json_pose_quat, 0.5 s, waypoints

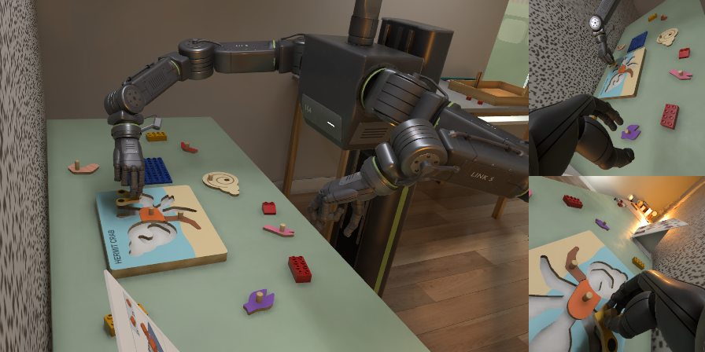R 577 -9 78, 4 2 -100, -1 100 2, 8, tips 13 27 104, 20 48 105, 6 48 106, -8 34 54, -18 33 48. L 299 373 181, 0 0 -100, -72 70 0, 35, tips 13 -16 105, 20 -63 105, 5 -63 105, -8 -34 55, -18 -33 49. Base. Camera 720 911 573, -41 -81 -42, -91 40 12
{"right": {"position": [0.577, -0.009, 0.078], "rotation": [0.022, -0.003, 1.000, 0.010], "gripper": 0.008, "thumb": [0.013, 0.027, 0.104], "index": [0.020, 0.048, 0.105], "middle": [0.006, 0.048, 0.106], "ring": [-0.008, 0.034, 0.054], "little": [-0.018, 0.033, 0.048]}, "left": {"position": [0.299, 0.373, 0.181], "rotation": [0.002, 0.390, -0.921, 0.000], "gripper": 0.035, "thumb": [0.013, -0.016, 0.105], "index": [0.020, -0.063, 0.105], "middle": [0.005, -0.063, 0.105], "ring": [-0.008, -0.034, 0.055], "little": [-0.018, -0.033, 0.049]}, "base": [0.000, 0.000, 0.000]}

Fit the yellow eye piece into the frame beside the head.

{"right": {"position": [0.578, -0.010, 0.063], "rotation": [0.016, -0.033, 0.999, 0.007], "gripper": 0.005, "thumb": [0.012, 0.029, 0.104], "middle": [0.006, 0.046, 0.105], "ring": [-0.008, 0.034, 0.053], "little": [-0.017, 0.033, 0.048]}, "left": {"rotation": [0.001, 0.390, -0.921, 0.000], "gripper": 0.034, "middle": [0.005, -0.062, 0.105], "ring": [-0.008, -0.034, 0.056]}}
